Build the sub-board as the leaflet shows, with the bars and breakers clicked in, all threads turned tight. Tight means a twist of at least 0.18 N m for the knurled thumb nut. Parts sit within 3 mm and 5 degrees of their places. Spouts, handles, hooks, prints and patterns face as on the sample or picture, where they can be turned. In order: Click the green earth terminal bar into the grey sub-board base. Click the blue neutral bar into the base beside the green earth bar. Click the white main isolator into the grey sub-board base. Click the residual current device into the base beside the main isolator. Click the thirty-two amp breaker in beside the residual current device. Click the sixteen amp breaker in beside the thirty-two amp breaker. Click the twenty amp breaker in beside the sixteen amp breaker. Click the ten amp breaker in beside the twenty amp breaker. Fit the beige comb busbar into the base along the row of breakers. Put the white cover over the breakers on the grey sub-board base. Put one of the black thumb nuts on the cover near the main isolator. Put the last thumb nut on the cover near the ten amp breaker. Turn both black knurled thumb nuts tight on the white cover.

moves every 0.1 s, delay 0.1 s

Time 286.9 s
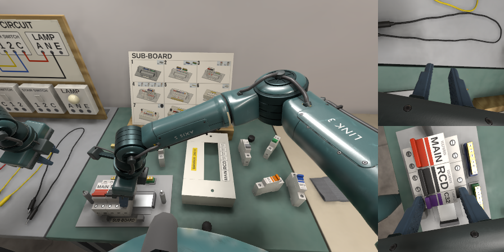C543 R455618305472596499498501600058e542545317 L393606327484593532511470595027e368540245 E493543

R506475503
R519466510504501501500
R534467517506501501503
R547473524509501499500
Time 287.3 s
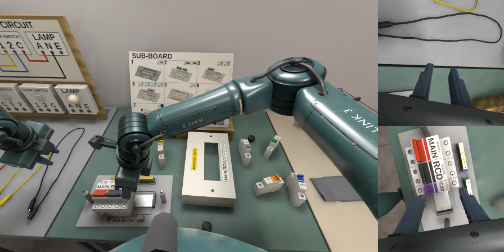C543 R463606309471596504499495600058e551536319 L393606327484593532511470595027e368540245 E493543

R555482528510501498500
R559490529510501497500
R562496530509502496500
R562500529507502494500
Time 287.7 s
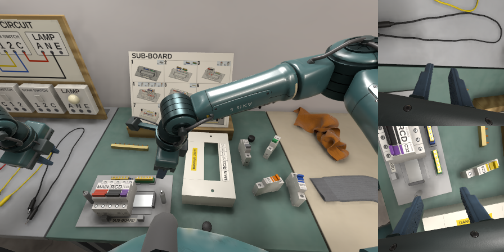C543 R486601321474595519501481598061e573530317 L393606327484593532511470595027e368540245 E493543

R562501529506501494500
R561502529504501495500e549495480
R561503528501501496500e547498477
R561503527498500497500e543501475
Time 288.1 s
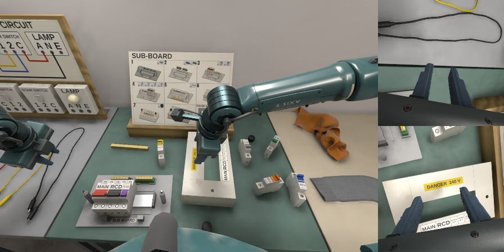C543 R512601333481595525501475597061e593529309 L393606327484593532511470595027e368540245 E493543

R560503527496499499500e543504472
R559503526493499503500e537507472
R558504525490499506500
R555509523487498509500
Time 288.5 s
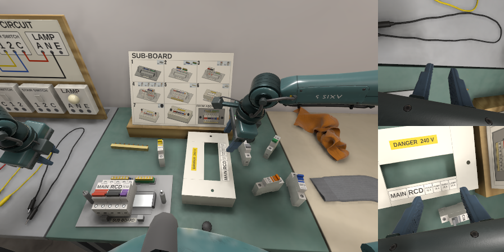C543 R536603344477596515500485599061e610531297 L393606327484593532511470595027e368540245 E493543

R548515520487497511500
R533520513490497509500
R518520507494498505500
R506513503498499502500
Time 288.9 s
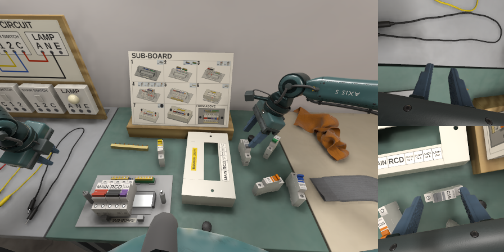C543 R551610350466594500498500600061e614538294 L393606327484593532511470595027e368540245 E493543

R501505501
hold
hold
R499509500
